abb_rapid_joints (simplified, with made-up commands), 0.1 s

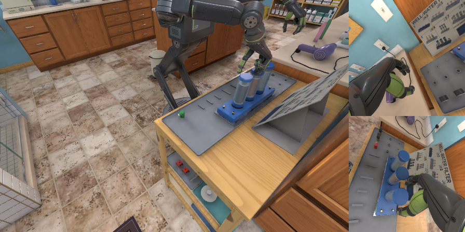R joints 115 35 -119 71 -51 63 141, 570 -191 1019, -7 -18 -98, 42 89 -20, 72, tips 15 3 125, 24 90 125, 6 90 125, -10 41 64, -22 40 57. L joints 104 71 -88 113 74 -73 43, 495 321 1048, 4 0 -100, -100 0 -4, 41, tips 15 -19 124, 23 -74 126, 6 -75 126, -10 -40 66, -22 -39 60. Torso joints 387. Base. Camera 863 -825 1379, -57 43 -70, 63 77 -3
T_ROB_R: MoveAbsJ [115.3,34.7,-118.7,71.0,-50.6,63.4,140.6], v10, fine, tool0;
T_ROB_R: g_MoveTo 72.1;
T_ROB_R: Set_thumb [15.0,2.8,124.7];
T_ROB_R: Set_index [23.6,90.0,125.4];
T_ROB_R: Set_middle [6.1,89.6,124.8];
T_ROB_R: Set_ring [-9.9,40.8,63.5];
T_ROB_R: Set_little [-21.9,39.8,56.9];
T_ROB_L: MoveAbsJ [103.6,71.5,-87.8,112.5,73.6,-72.5,43.2], v10, fine, tool0;
T_ROB_L: g_MoveTo 40.6;
T_ROB_L: Set_thumb [15.4,-19.1,124.2];
T_ROB_L: Set_index [23.4,-74.4,125.5];
T_ROB_L: Set_middle [6.3,-75.0,125.8];
T_ROB_L: Set_ring [-9.8,-40.2,65.7];
T_ROB_L: Set_little [-21.7,-39.3,59.6];
Set_torso [387.2];
Set_base [0.0,0.0,0.0];

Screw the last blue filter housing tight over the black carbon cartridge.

T_ROB_R: MoveAbsJ [110.1,31.4,-112.4,61.5,-47.1,76.3,115.7], v400, fine, tool0;
T_ROB_R: g_MoveTo 71.9;
T_ROB_R: Set_thumb [15.0,2.7,124.7];
T_ROB_R: Set_index [23.5,90.2,125.3];
T_ROB_R: Set_middle [6.1,89.8,124.8];
T_ROB_R: Set_ring [-9.9,40.8,65.4];
T_ROB_R: Set_little [-21.7,39.9,58.1];
T_ROB_L: Set_thumb [15.3,-18.5,124.3];
T_ROB_L: Set_index [23.6,-75.2,125.6];
T_ROB_L: Set_middle [6.3,-75.3,125.8];
T_ROB_L: Set_ring [-9.8,-40.2,65.8];
T_ROB_L: Set_little [-21.3,-39.2,58.9];
Set_base [0.1,0.1,0.0];
